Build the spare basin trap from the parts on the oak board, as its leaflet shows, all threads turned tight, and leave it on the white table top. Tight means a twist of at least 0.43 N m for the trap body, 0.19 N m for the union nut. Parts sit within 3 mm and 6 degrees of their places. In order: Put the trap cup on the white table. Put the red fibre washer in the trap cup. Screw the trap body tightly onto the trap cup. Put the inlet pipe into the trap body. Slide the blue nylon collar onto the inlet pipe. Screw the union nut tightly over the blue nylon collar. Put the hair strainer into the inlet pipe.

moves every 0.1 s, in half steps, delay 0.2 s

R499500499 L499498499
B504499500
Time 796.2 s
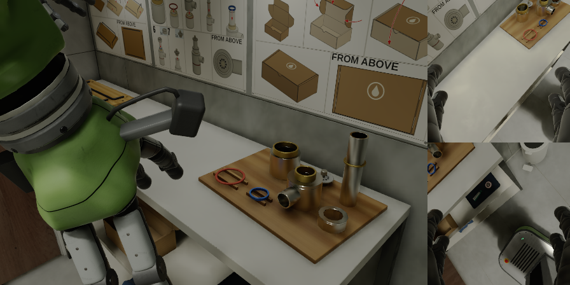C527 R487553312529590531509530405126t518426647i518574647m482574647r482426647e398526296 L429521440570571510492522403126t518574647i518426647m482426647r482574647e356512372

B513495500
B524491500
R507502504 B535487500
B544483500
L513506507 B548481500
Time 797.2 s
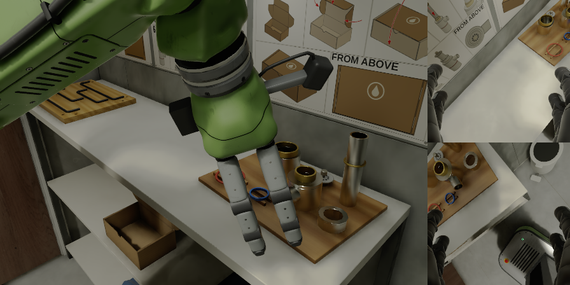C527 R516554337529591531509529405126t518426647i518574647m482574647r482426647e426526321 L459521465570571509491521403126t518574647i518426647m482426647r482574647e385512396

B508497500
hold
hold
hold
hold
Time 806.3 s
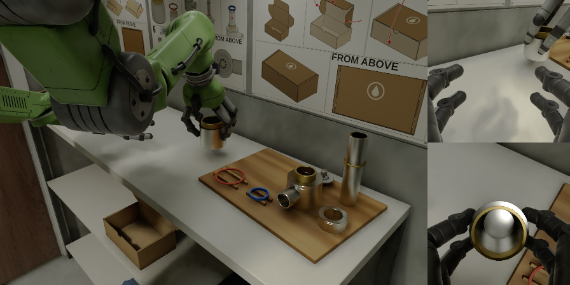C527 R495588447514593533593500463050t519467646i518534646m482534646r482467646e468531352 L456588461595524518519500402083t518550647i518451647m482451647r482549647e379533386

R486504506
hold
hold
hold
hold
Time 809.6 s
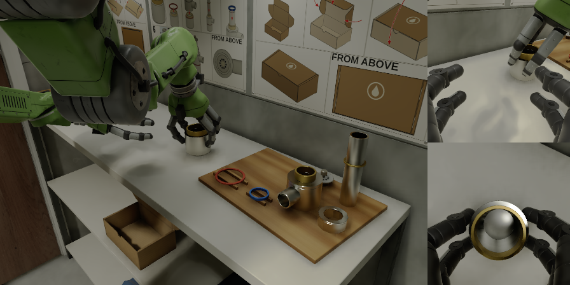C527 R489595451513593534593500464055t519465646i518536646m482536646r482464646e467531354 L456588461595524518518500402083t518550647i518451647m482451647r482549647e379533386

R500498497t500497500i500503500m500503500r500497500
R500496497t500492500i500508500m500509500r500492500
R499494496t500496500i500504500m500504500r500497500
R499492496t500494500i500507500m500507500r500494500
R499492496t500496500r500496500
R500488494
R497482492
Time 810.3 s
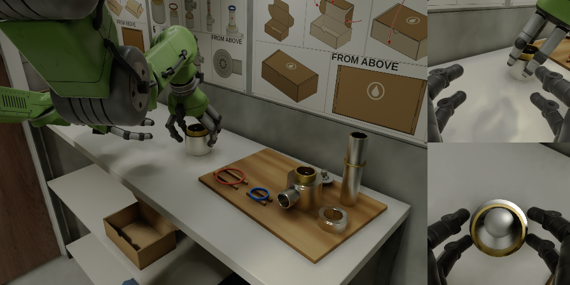C527 R489594451513593534593500464071t519457647i518543647m482544646r482457646e467531353 L456588461595524518518500402083t518550647i518451647m482451647r482549647e379533386

R496464485
R493446479
R493438476
R497442472497500500500t500503500i500497500m500497500r500502500
R516470455489500503500t500504500i500495500m500495500r500505500
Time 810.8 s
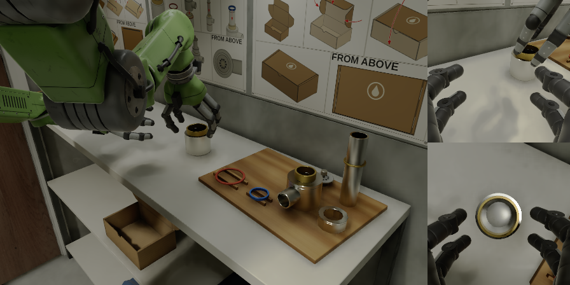C527 R487583447513593534593500464074t519455647i518545647m482545646r482456646e466531349 L456588461595524518518500402083t518550647i518451647m482451647r482549647e379533386

R539498437482502507500t500502500i500498500m500498500r500502500
R549516427477502509500t500502500i500498500m500498500r500502500
R550526426477502509500t500506500i500492500m500492500r500508500
R550532426477504509500t500505500i500495500m500495500r500505500
R547534426479504507500i500494500m500494500r500506500
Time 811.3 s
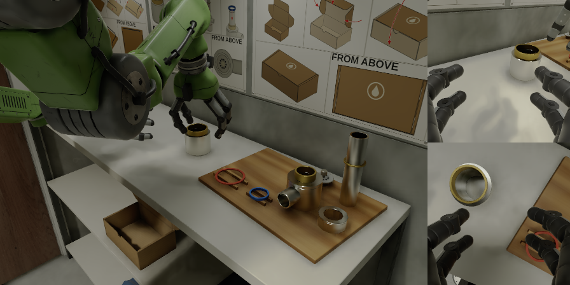C527 R497582430507598520593501463065t519460647i518540647m482541646r482460646e469531345 L456588461595524518518500402083t518550647i518451647m482451647r482549647e379533386

R543534430479502507500i500499500m500499500r500501500
R537532441480502506500i500501500r500499500
R526528459486502503500i500501500m500501500r500499500
R515520476490502502500
R506510489
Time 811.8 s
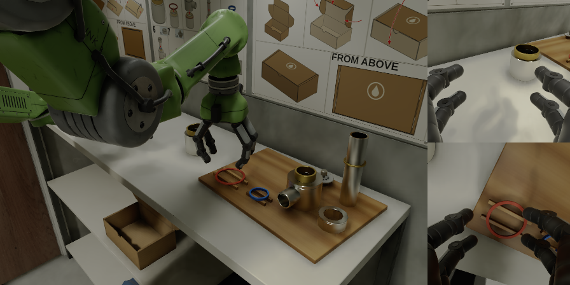C527 R507592413501600503592500461058t519463647i518537647m482536647r482464646e472532342 L456588461595524518518500402083t518550647i518451647m482451647r482549647e379533386

R500502497
hold
hold
hold
R499502499 L501500493
R499504499 L505502486
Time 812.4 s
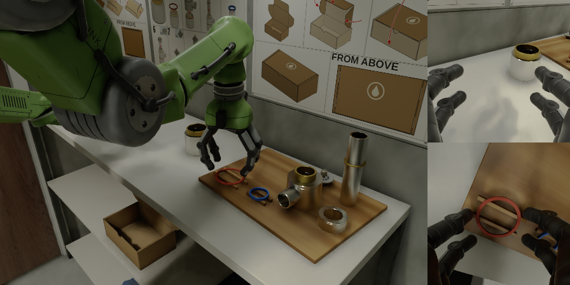C527 R508593412501600500592499461058t519463647i518537647m482537646r482464646e472532343 L456588461595524518518500402083t518550647i518451647m482451647r482549647e379533386

R500510497 L511504474
R500516497 L516508463
R500518497 L523510459
R499514499499500501500 L529512459
R499510499 L538514467
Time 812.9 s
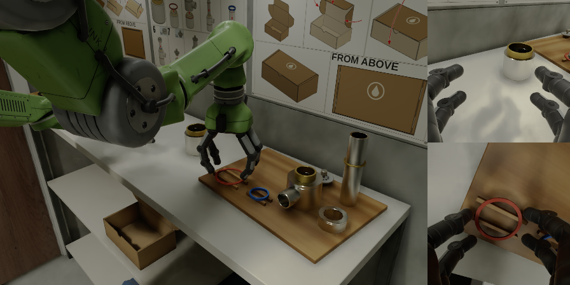C527 R508596412501600500592499461058t519463647i518537647m482537646r482464646e472532343 L459590455595524518519500402083t518550647i518451647m482451647r482549647e379534381

R500506500t500503500i500497500m500497500r500503500 L544514475
Rt500505500i500495500m500495500r500505500 L545512488
R500500497503502500500 L541510498
Rt500505500i500495500m500495500r500505500 L527506501
R499500499500498500500t500501500i500499500m500499500r500501500 L514502500
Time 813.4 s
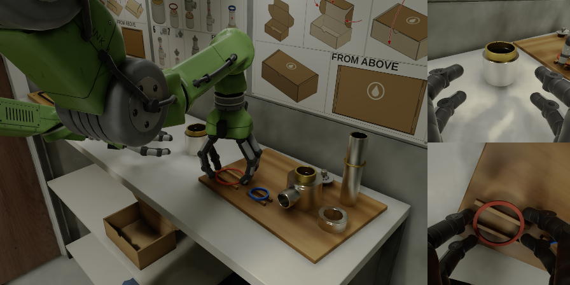C527 R508598412500600500592500460052t519466647i518534647m482534647r482466647e472532343 L471594449595524518519500402083t518550647i518451647m482451647r482549647e382534382

Rt500505499i500493499m500493499r500507499 L506500500
Rt500506498i500491498m500491498r500509498 L501500499
Rt500507499i500490498m500490498r500509498
hold
Rt500504500i500492499m500492499r500509499
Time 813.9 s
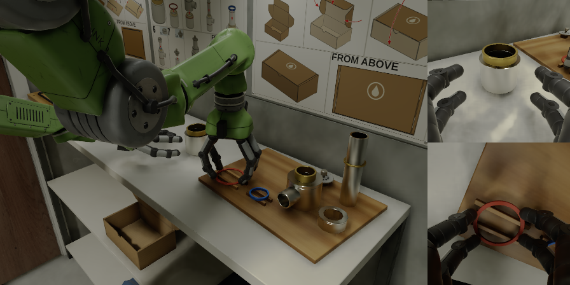C527 R508598412500600500592500461045t519470646i518530646m482531646r482470646e473532343 L474595449595524518518500402083t518550647i518451647m482451647r482549647e383534384

Rt500504499i500490498m500490498r500511498
Rt500505499i500489498m500489498r500512498 L500498500
R499500496t500506498i500487497m500488497r500513497 L504500501
R497496497t500507498i500486497m500486497r500515497 L510502501
R497484500500498500500t500508498i500485496m500485496r500516496 L520504503
R497468506500492500500 L528506502
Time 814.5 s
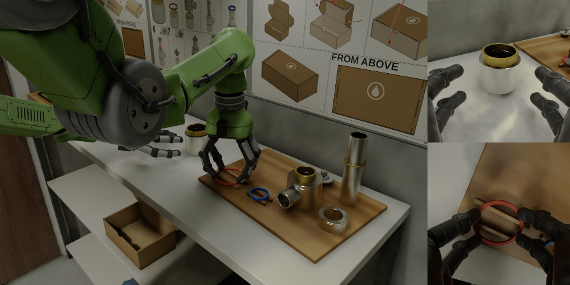C527 R508598412500600500592500461041t519472646i518529646m482529646r482470646e472532343 L475595449595524518518500402083t518550647i518451647m482451647r482549647e384534385

R488450524500484500500 L534506505501500501500
R475438548500476500500 L535508504
R464446571500470500500 L534508505
R457462587500468500500 L530508507t500496500i500503500m500503500r500497500
R455474593500468500500 L523504505t500494500i500505500m500505500r500495500
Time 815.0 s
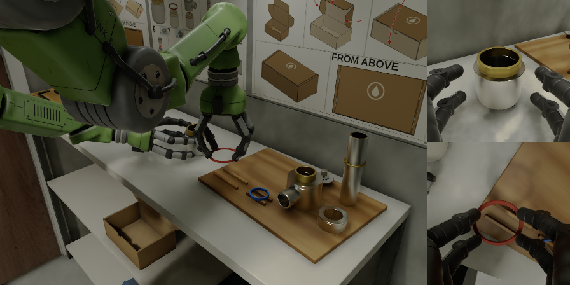C527 R503586422500600500598500478041t519472646i518529646m482529646r482470646e473528351 L485597451595524518519501402083t518550647i518451647m482451647r482549647e390533391

R453484594500468500500 L513502501i500505500m500505500r500495500
R456494588501468501500 L504500499i500505500m500505500r500495500
R459500580501472501500 L500498497i500505500m500505500r500495500
R470506554503480500500 Li500505500m500505500r500495500
R482510530503488500500 Lt500496500i500505500m500505500r500495500
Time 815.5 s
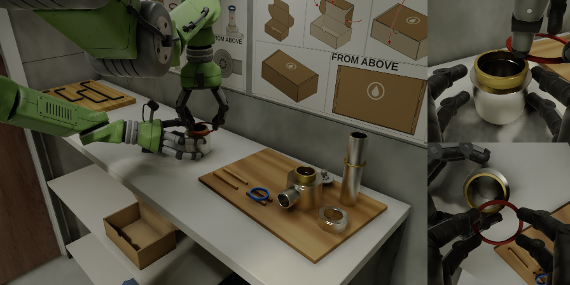C527 R491583447500600499600500508041t519472646i518529646m482529646r482470646e473518372 L488599452595525518519501402071t518544647i518457647m482457647r482543647e393532394

R493508510 Li500505500m500505500r500495500
Lt500495500i500505500m500505500r500501500
Lt500495500i500505500m500505500r500501500
R501498499503500500500 Lt500495500i500499500m500499500
Lt500493499i500509499m500509499r500489499
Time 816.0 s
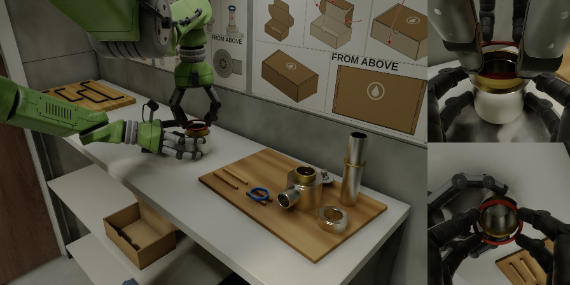C527 R489584451500600500599500513041t519472646i518529646m482529646r482470646e473516376 L488599452595525518518501402061t518540647i518462647m482462647r482542647e393532394

Lt500480496i500528493m500528493r500470494
Lt500469491i500545483m500546483r500455485
Lt500466489i500548480m500549480r500452482
hold
hold
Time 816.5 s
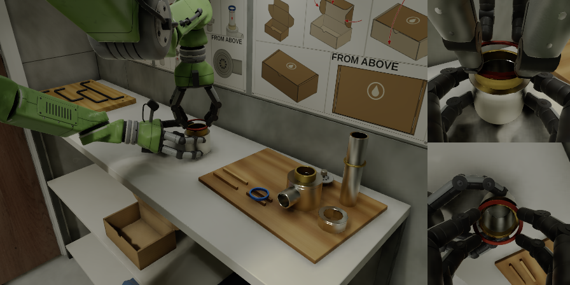C527 R489584452500600501599500513041t519472646i518529646m482529646r482470646e473516376 L488598452595525518518501402057t518537646i518464646m482464646r482538646e393532394

hold
Lm500547480
L499498496
L499498496500500500500
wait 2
R499500499496500501500
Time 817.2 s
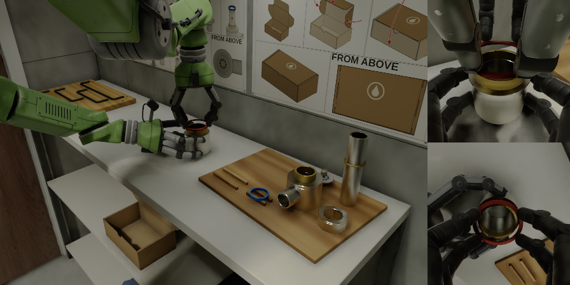C527 R489584452500600501599500513041t519472646i518529646m482529646r482470646e473516376 L488598452595525518519501402056t519537646i518464646m482464646r482538646e393532394

R499504501489500500500 L500498497
R499504501490500499500
R499504499496500499500
hold
R500502497
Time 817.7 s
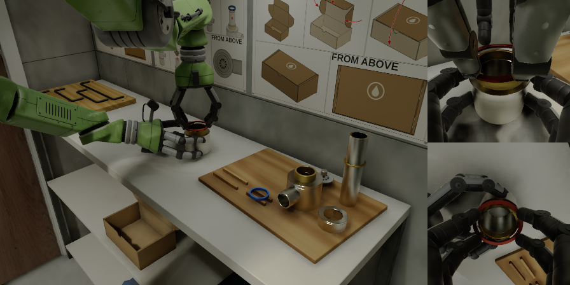C527 R489585452500600495599500513041t519472646i518529646m482529646r482470646e473513380 L488598452595525518518500402056t519537646i518464646m482464646r482538646e393532393

R500502497
R499500496
R498502493
hold
R500502494
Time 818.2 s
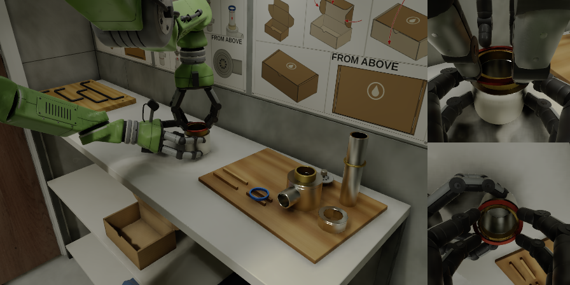C527 R489586452500600495599500513041t519472646i518529646m482529646r482470646e473513380 L488599451595525518518501402056t519537646i518464646m482464646r482538646e393532393

R500504494504500501500
R500504494506500503500
R498506493506500503500
R500512494504500501500
R499516496
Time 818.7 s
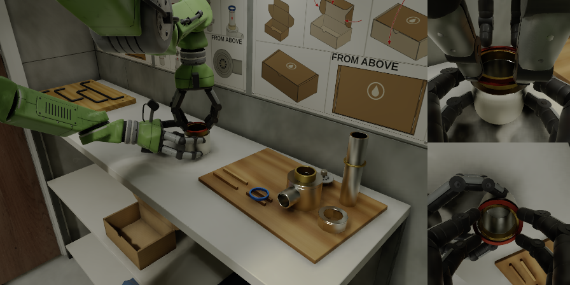C527 R489586452500600499599500513041t519472646i518529646m482529646r482469646e473515377 L488599451595525518518501402056t519537646i518464646m482464646r482538646e393532394

R499498499 L499498499500500500500
hold
R500500497
hold
hold
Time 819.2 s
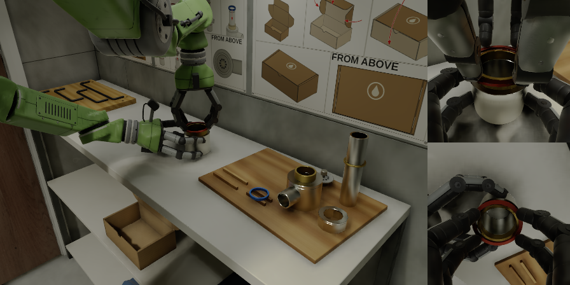C527 R489586452500600499599500513041t519472646i518528646m482528645r482469646e473515377 L488599451595526518518501402056t519537646i518464646m482464646r482538646e393532393

hold
R499496496501500501500
R499492496503500503500
R500490497503500503500
R501490499503500503500
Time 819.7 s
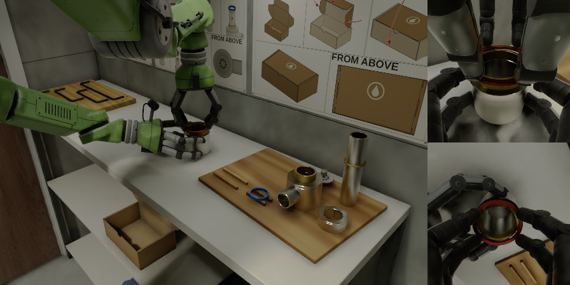C527 R489585451499600500599501513041t519472646i518528646m482528646r482469646e473516376 L488598451595526518518501402056t519537646i518464646m482464646r482538646e393532393

hold
hold
hold
R500498497503500500500
R501502493508500500500
R501504493508500500500
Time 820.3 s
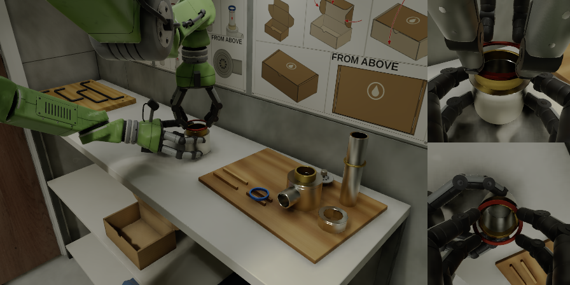C527 R489584451497600502599502513041t519472646i518528646m482528646r482469646e473517375 L488599451595526518518501402056t519537646i518464646m482464646r482538646e393532393

R501504496
R500504500
R499504499
R499502499
R499500499
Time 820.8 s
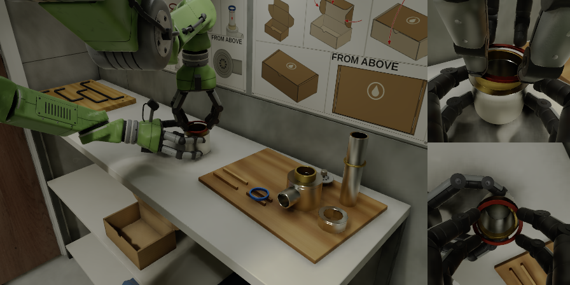C527 R489586451497600506599502513041t519472646i518528646m482528646r482469646e473519372 L488599451595526518518501402056t519537646i518464646m482464646r482538646e393532393

R499498501
hold
R500500500
R500502500496500499500
R500502500494500497500
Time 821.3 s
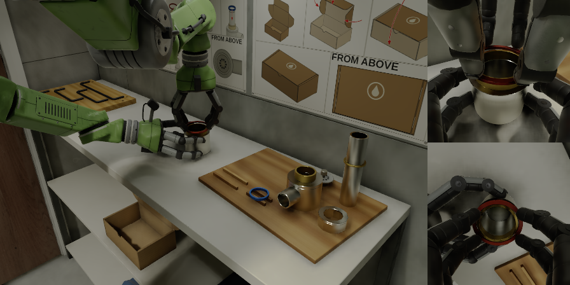C527 R489586451497600506599502513041t519472646i518528646m482528646r482469646e473518373 L488599451595526518518501402056t519537646i518464646m482464646r482538646e393532393

R497502500496500499500
R499506499496500499500
R500508497497500500500
R500508497
hold
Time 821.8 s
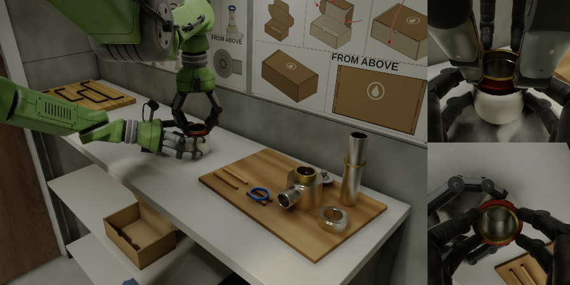C527 R489587452499600501599501513041t519472646i518528646m482528646r482469646e473516376 L488599451595526518519501402056t519537646i518464646m482464646r482538646e393532393

hold
R500500497
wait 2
R500500497500502500500t499508498i500487497m500487497r500516496
Rt499503499i500494499m500494499r500509498
Rt499496501i500503501m500503501r500499500
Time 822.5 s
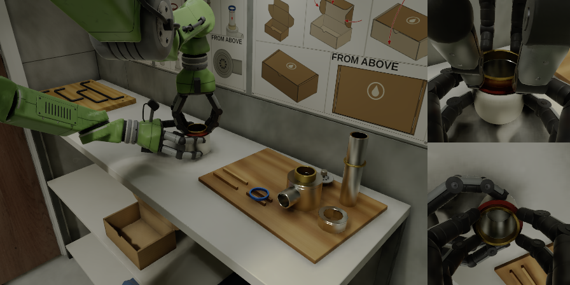C527 R489588451498600501599502513041t519472646i518528646m482528646r482469646e473516376 L488599451595526518518501402056t519537646i518464646m482464646r482538646e393532393

Ri500504501m500504501r500498500
Rt500490501i500510501m500510501r500493500
R500496497t500492500i500508500m500508500
R503478494t500495500i500505500m500505500r500495500
R510460487500504500500t500502500i500499500m500499500r500501500
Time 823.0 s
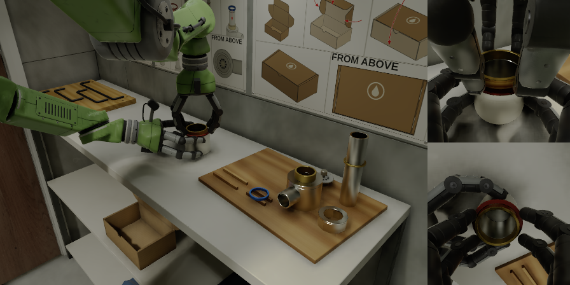C527 R489588451498600501599502512057t519463647i518536647m482536647r482465646e473516376 L488599451595526518519501402056t519537646i518464646m482464646r482538646e393532393

R532466461500516500500t500504500i500497500
R553476437499526499500t500503500
R564486423497530500500t500503499i500496499m500496499r500504499
R567490420497532500500t500510498i500485497m500486497r500514497
R567492420497534500500t500504500i500497500m500496500r500504500
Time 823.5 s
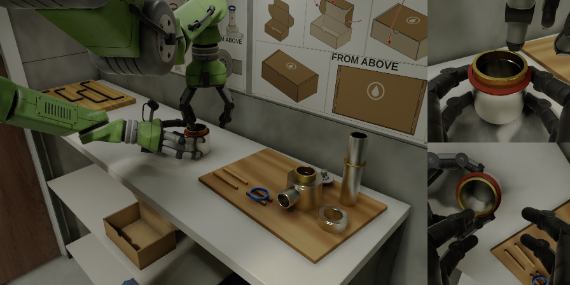C527 R500581440499600502600501496053t519466647i518534647m482534647r482466646e476521365 L488598451595526518518501402056t519537646i518464646m482464646r482538646e393532393

R567492420497534500500t500508499i500489498m500489499r500511499
R567494420499534499500t500499501i500503501m500502502r500498502
R568494421499532499500t500501501i500500501m500500501r500500501
R567496423497532500500t500501500i500498500m500498500r500501500
R567498420497534500500t500507499i500491498m500491498r500509498
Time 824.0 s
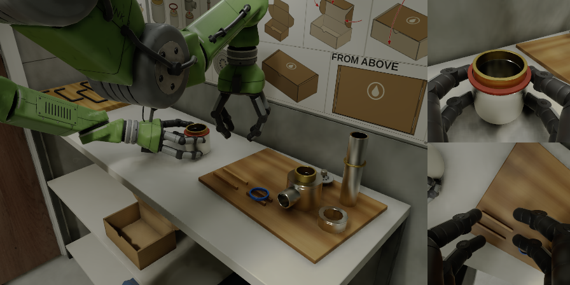C527 R518579418499600502594501465039t519472646i518527646m482526646r482474646e479525351 L488598451595526518518501402056t519537646i518464646m482464646r482538646e393532393

R567498420499532499500t500501500i500500501m500500501r500500501
R564498423497532497500i500503501m500503501r500498501
R561500428497530497500
R554504436497526500500
R538506453497520500500
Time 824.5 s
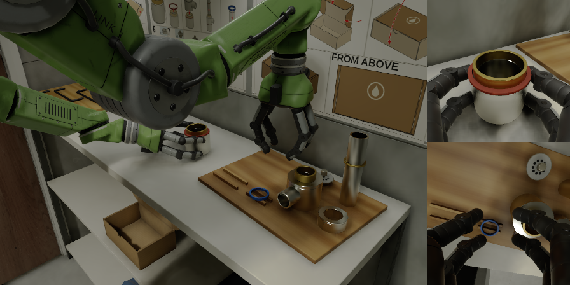C527 R536578397500600501579501439036t519474647i518526647m482526647r482475647e482527343 L488598451595526518518501402056t519537646i518464646m482464646r482538646e393532393

R522506471499512499500
R510504487
hold
hold
hold
